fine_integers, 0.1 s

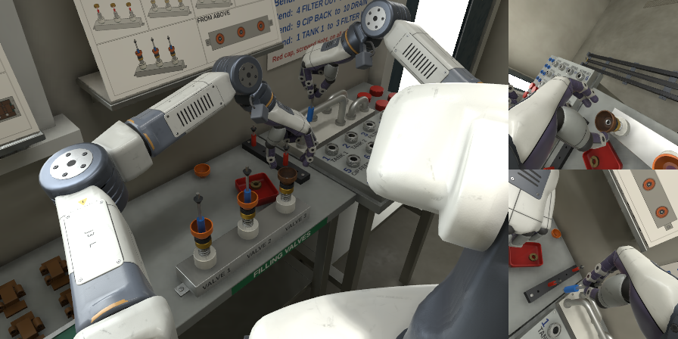R 750 -48 1052, 25 1 -97, 37 92 11, 0, tips 15 39 124, 24 52 126, 7 52 126, -10 41 60, -22 40 55. L 599 28 972, -1 1 -100, -15 99 1, 53, tips 15 -13 125, 24 -81 126, 6 -81 126, -10 -40 66, -22 -39 59. Base. Camera -88 152 1484, 79 -6 -61, -8 -100 0
74997,-4831,105190,5615,28406,894,0,1470,3878,12441,2386,5171,12617,665,5220,12565,-994,4140,6047,-2170,4030,5481,59893,2791,97220,2297,-31245,-106,5300,1512,-1293,12468,2395,-8097,12572,603,-8088,12558,-963,-4035,6579,-2158,-3867,5949,0,0,0

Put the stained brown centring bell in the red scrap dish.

74980,-4810,105184,5615,28406,896,49,1517,4327,12307,2301,4910,12539,658,5059,12490,-1000,4137,6050,-2137,4033,5489,59891,2791,96022,2305,-31251,-99,5080,1506,-1551,12468,2393,-7851,12571,602,-7840,12556,-965,-4039,6587,-2130,-3908,5914,2,-2,0
